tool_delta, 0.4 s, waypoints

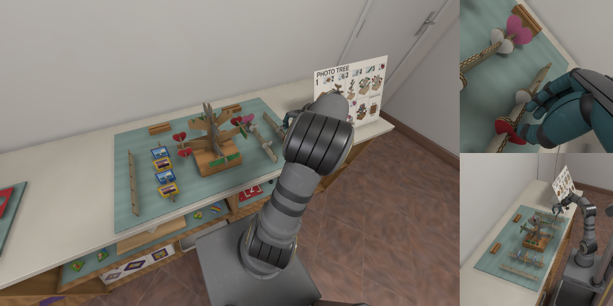R 248 485 524, -1 100 0, -41 0 91, 17, tips 13 24 104, 17 54 105, 4 54 105. Base. Head -23 51. Camera 577, 0 78 63, 100 0 0

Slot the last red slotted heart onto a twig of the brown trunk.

R500498531500500500501t500500500i500500500m500500500 B500500500 E501500
